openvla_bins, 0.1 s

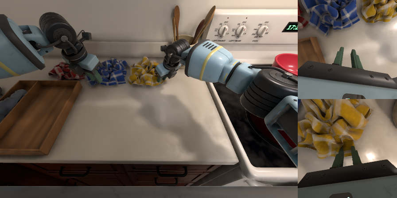R 66 -104 676, -21 38 90, 82 -42 38, 23. L -214 -83 522, 12 46 88, 90 32 -29, 23. Base. Head 0 49. Camera 1372, 0 -66 -75

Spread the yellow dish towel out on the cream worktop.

130 129 129 128 128 128 54 128 128 128 128 128 128 54 128 128 128 128 128
